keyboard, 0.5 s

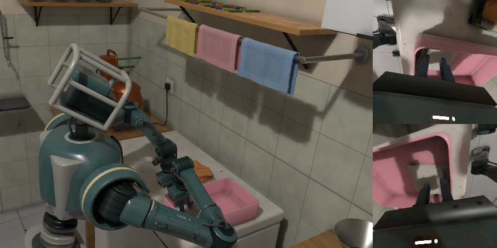R 63 845 1199, 12 97 22, -82 23 -52, 26. L 26 846 1275, 26 96 0, 83 -23 51, 26. Base. Camera 927, 3 39 92, 100 -8 0

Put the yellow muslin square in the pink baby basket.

R> d4 r38 w2 k2 j4 z4 L> d3 r39 w1 k2 j4 z4
